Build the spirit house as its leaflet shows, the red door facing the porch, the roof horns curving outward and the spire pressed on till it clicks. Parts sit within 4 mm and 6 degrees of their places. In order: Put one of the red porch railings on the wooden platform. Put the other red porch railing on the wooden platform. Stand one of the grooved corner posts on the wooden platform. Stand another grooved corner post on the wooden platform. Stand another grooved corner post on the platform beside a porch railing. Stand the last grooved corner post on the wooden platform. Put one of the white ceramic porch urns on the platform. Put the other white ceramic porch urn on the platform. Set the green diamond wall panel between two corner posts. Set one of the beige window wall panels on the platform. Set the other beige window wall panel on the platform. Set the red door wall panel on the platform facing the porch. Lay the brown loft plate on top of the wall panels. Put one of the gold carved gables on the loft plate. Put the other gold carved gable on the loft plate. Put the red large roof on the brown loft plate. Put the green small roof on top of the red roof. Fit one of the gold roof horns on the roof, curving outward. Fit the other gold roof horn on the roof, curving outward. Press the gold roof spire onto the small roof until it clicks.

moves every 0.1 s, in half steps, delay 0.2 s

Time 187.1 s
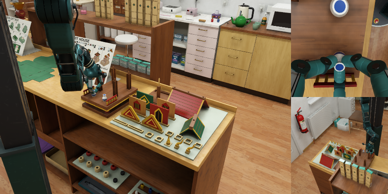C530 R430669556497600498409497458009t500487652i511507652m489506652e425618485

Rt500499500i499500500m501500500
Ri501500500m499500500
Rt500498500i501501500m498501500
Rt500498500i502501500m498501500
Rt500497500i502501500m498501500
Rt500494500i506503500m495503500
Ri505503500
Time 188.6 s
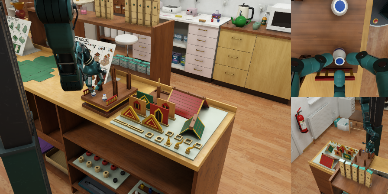C530 R428662556497600498411497455026t500479652i519511652m482510652e424618486

R436466520500456500500
R422466524500446500500
R410462528502440500500
R404458530502434500500
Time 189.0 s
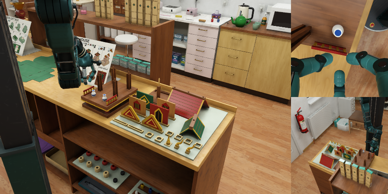C530 R415653560498600498429497430026t500479652i519511652m482510652e420616489

R404456530502432500500
R404456530502434500500
R412462528502440500500
R424466524502446502500
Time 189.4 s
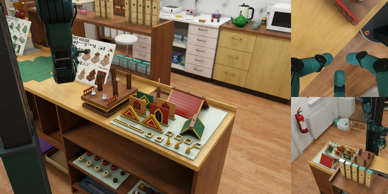C530 R395644567500600498471498404026t500479652i519511652m482511652e412612495

R438472520502456502500
R448476516502464502500
R456480512500470502500
R466484510500476502500
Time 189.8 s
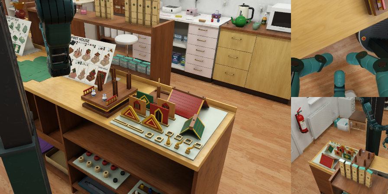C530 R380637572501600500505499400026t500479652i519511652m482511652e407607500

R478488508500484500500
R490496504500492500500
hold
hold
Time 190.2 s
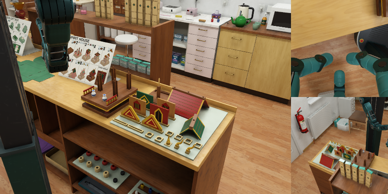C530 R375635573501600499518499402026t500479652i519511652m482511652e405604503

hold
hold
B499500499
B493500490
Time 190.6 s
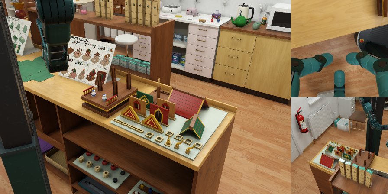C530 R375635573500600499518499402026t500479652i519511652m482511652e405604502

B483500473
R500498498 B471501455
B463502443
B460502439
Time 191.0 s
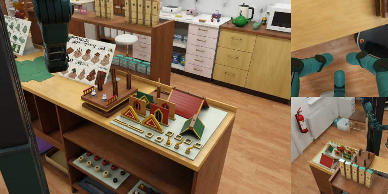C530 R379635574500600499511499401026t500479652i519511652m482511652e403604500

B463502443
R500502502 B470501453
B480501470
B492500486
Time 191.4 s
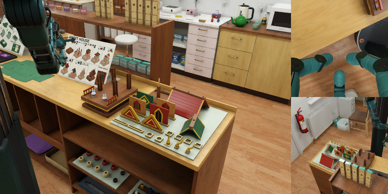C530 R384635571501600500494500400026t500479652i519511652m482511652e397604496

R504500501 B505500490
B516500481
R508500500 B525500465
B534499450
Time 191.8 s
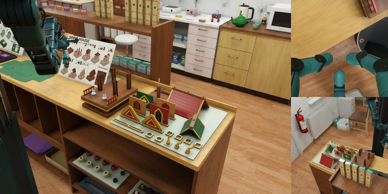C530 R391635571501600499489499401026t500479652i519511652m482511652e401604495

B541498439
R508500499 B545497432
B549497428
B550497428
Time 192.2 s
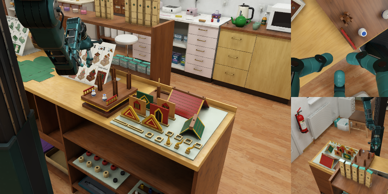C530 R432635570500600499472499404026t500479652i519511652m482511652e427604493

B548497429
B544497433
B539498442
B532498454
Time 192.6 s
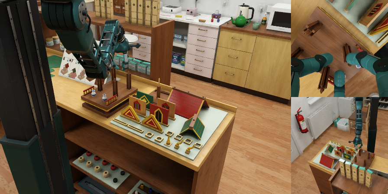C530 R480635559499600499453499412026t500479652i519511652m482511652e458604485

B523499466
R493498501 B514499481
hold
R490500504
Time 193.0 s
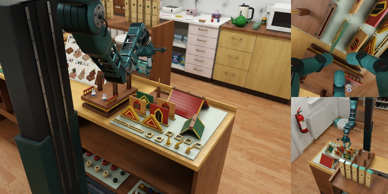C530 R504635548499600500443499418026t500479652i519511652m482511652e474604478

R493500504
hold
hold
hold
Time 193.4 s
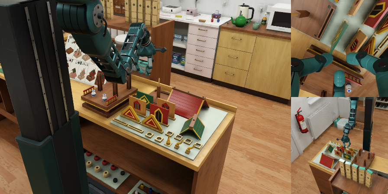C530 R502635549500600499444499417026t500479652i519511652m482511652e473604478

hold
hold
hold
E504500
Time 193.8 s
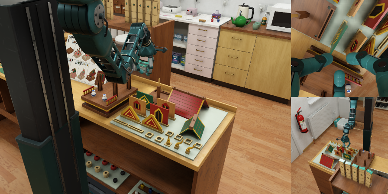C530 R503635549500600499443499418026t500479652i519511652m482511652e474604478

E519500
E545500
E576500
E606500
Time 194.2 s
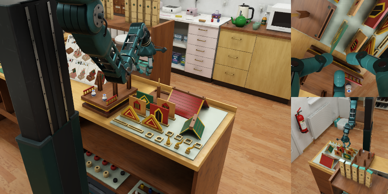C530 R503635549500600499443499418026t500479652i519511652m482511652e474604478

E631500
E649500
E660500
E663500
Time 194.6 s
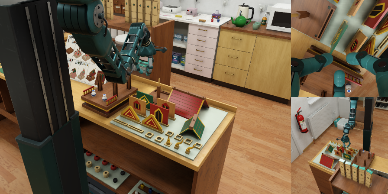C530 R502635549500600499443499418026t500479652i519511652m482511652e474604478

E657500
E642500
E621500
E593500
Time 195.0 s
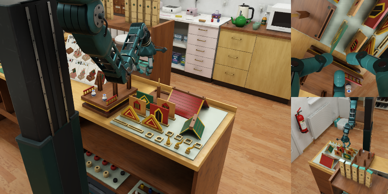C530 R503635549500600499443499418026t500479652i519511652m482511652e474604478

E560500
hold
hold
hold
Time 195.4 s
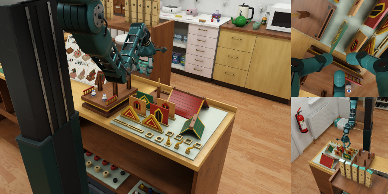C530 R502635549500600499443499418026t500479652i519511652m482511652e474604478

hold
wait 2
R500504500t500499500i501500500m499501500
R499520499t500497500i502501500m498501500
R499544499m498501500
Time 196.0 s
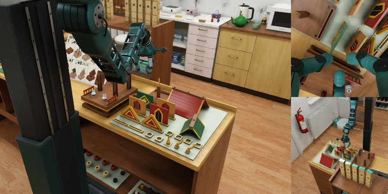C530 R503635549500600499443499418026t500479652i519511652m482511652e474604478

R496570498
R494590500
R493600498
R493598498
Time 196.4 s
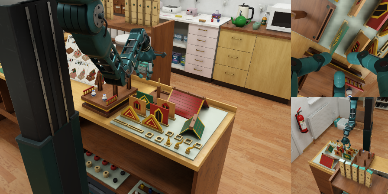C530 R502647549500600499443499418031t500476652i520512653m480512652e472607474

R496584498
R497566500
R499544499
R499528499503500500500
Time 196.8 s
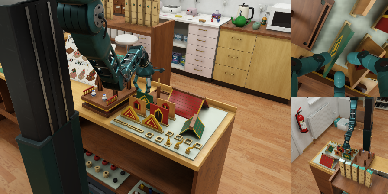C530 R501666549500600499443499418031t500476652i520512653m480512652e471609472

R500514500
R500504500501500499500
hold
hold
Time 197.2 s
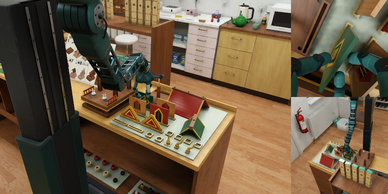C530 R501671549500600500443500418031t500476652i520512653m480512652e471610471

Rt500502500i497499500m502499500
Rt500504500i496497500m504498500
hold
Rt500504500i495497500m504498500
Rt500504500i495497500m504498500
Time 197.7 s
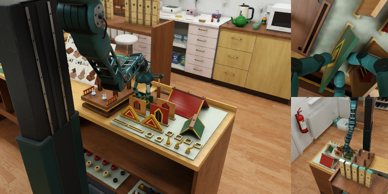C530 R501671549500600500443500418025t500479652i518510653m482510652e471610471

Rt500504500i495497500m504498500
Rt500504500i495497500m504498500
Rt500504500i495497500m504498500
Rt500504500i495497499m504498500
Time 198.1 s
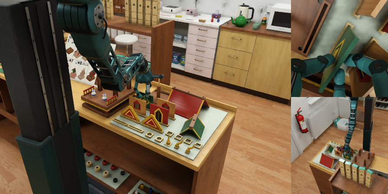C530 R501671549500600500443500418015t500483652i512507653m486508652e471610471

Rt500499500i495497499m504497500
Rt500499500i499499499m505497500
Rm505497500
Rm505497500
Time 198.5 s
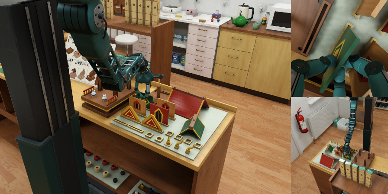C530 R501671549500600500443500418008t500484653i508505653m490506653e471610471

Rt500505498i494496497m505497496
Rt500509496i488493494m510494493
Rt500513493i484491490m514492489
R500496500t500512494
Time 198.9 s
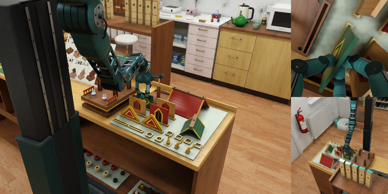C530 R501671549500600500443500418004t500484653i507504652m494504653e471610471

R500488500
R501476501
R504456507500502500500
R508436514500506500500
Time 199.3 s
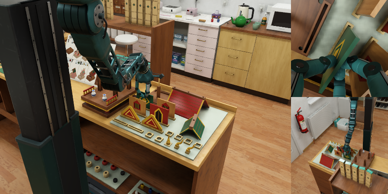C530 R501670549500600500443500418002t500486652i506503651m494503652e471610471

R513422526501510499500
R518414535501514499500
R522406542503516497500
R522408542503516497500
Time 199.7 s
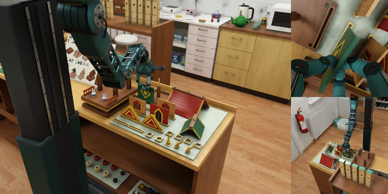C530 R503655553501600501439502421002t500486652i506503651m494503652e472605477

R521408540501516499500
R521408538501516499500
R521412538502514496500
R518422535502514496500
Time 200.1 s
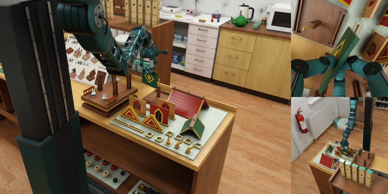C530 R508635562502600503430504429002t500486652i506503651m494503652e476594488

R514434527501512499500
R511450520501508499500
R507472510
R503490503
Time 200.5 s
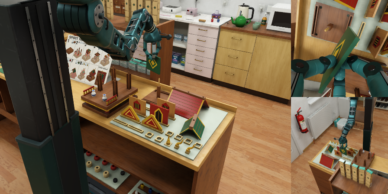C530 R512620569504600504424506436002t500486652i506503651m494503652e478583496

hold
hold
B500500501
B497500511
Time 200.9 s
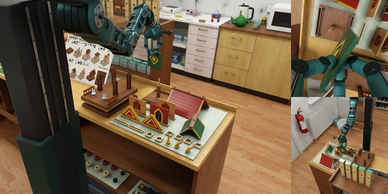C530 R512617570505600504423506436002t500486652i506503651m494503652e478582496

B492500528
R494500503 B488500544
B485499552
B484499556
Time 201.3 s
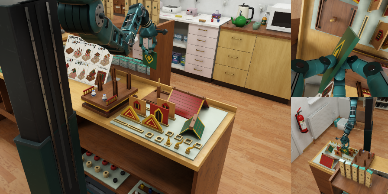C530 R499618576504600504429506430002t500486652i506503651m494503652e470582500

R496498501 B485499552
B488500542
B493500527
R509500495 B498500511
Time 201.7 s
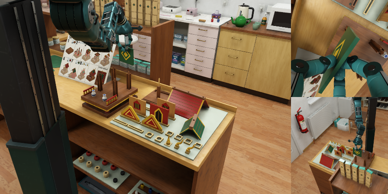C530 R467618586504600505441506420002t500486652i506503651m494503652e452582507

R510500497
hold
R502500499501500502500
hold
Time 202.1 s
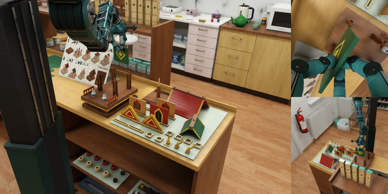C530 R466618586504600505442506419002t500486652i506503651m494503652e451582507

hold
R498498501
hold
hold
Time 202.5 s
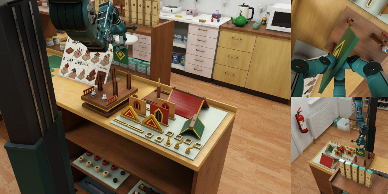C530 R465618587503600505442506419002t500486652i506503651m494503652e451582507

hold
R500478500498500501500
R498456501496500500500
R500432500496500500500
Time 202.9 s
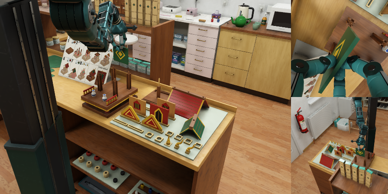C530 R465616587503600505442506419002t500486652i506503651m494503652e451581507

R500420500494498501500
R503424501494500501500
R500440500494500501500
R499468498
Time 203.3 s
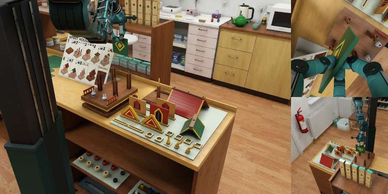C530 R465601587503600501442502418002t500486652i506503651m494503652e451571512

R500488500
R500498500
hold
R500502500
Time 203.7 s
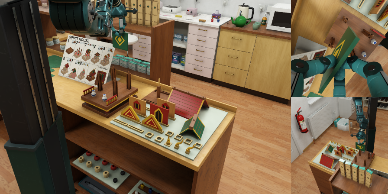C530 R465596587502600499442501418002t500486652i506503651m494503652e451568514

R500510500e500512500
R499524498e500526500
R499538498e499540498
R500548500e499546498
R500554500e501550497
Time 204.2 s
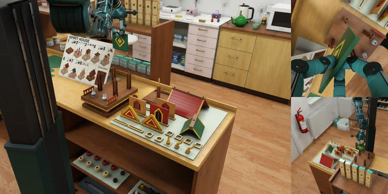C530 R465600587502600499442501418002t500486652i506503651m494503652e451573514

R500548500e499546498
R500542500e500544500
R500542500e500544500
R500536500e501542502
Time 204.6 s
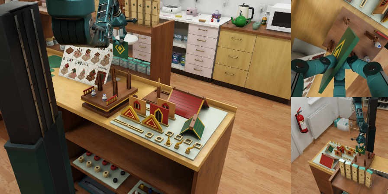C530 R465611587502600499442501418002t500486652i506503651m494503652e451583513

R500522500e501530502
hold
hold
R499500498
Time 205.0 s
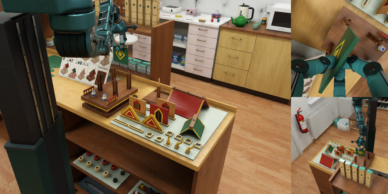C530 R465618587502600499442501418002t500486652i506503651m494503652e451589514

hold
hold
R500512500
R501524497
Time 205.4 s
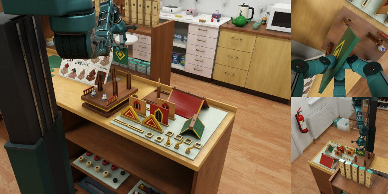C530 R465618587502600499442501418002t500486652i506503651m494503652e451589514

R501530497
R499530498
R499526498
R499516498502500499500
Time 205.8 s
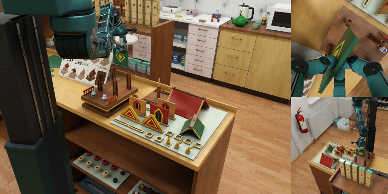C530 R465623587502600499442501418002t500486652i506503651m494503652e451593512

R500508500
hold
hold
hold
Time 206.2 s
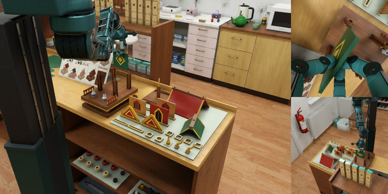C530 R465626587503600500442501418002t500486652i506503651m494503652e451595512

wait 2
R500502500499500503500
R500506500
R500508500500500500500
R500510500
